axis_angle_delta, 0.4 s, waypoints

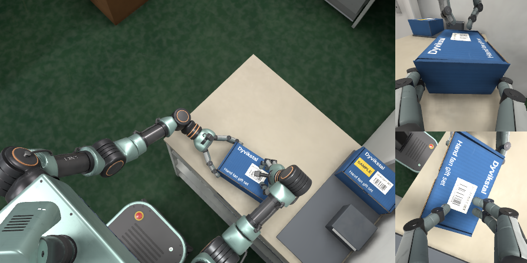R 588 -199 934, 0 31 -95, 80 57 19, 41, tips 0 -29 145, 12 29 146, -12 29 147. L 561 -59 862, 15 -94 -31, -99 -15 -1, 126, tips 0 73 146, 12 -71 146, -12 -69 147. Base. Camera 268 -188 2234, 20 20 -96, 70 -71 0

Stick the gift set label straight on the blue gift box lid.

right position: 0.0 0.0 -0.1; rotation: -0.46 -0.14 -0.88 0.3; gripper: 3.7; thumb: 0.0 0.4 0.0; index: 0.0 -0.3 0.0; middle: 0.0 -0.4 0.0
left position: -0.1 0.1 0.0; rotation: 0.50 0.44 0.75 0.1; gripper: 11.1; thumb: 0.0 -1.6 0.4; index: 0.0 0.5 0.2; middle: 0.0 1.8 0.4
base: 0.0 0.0 0.0
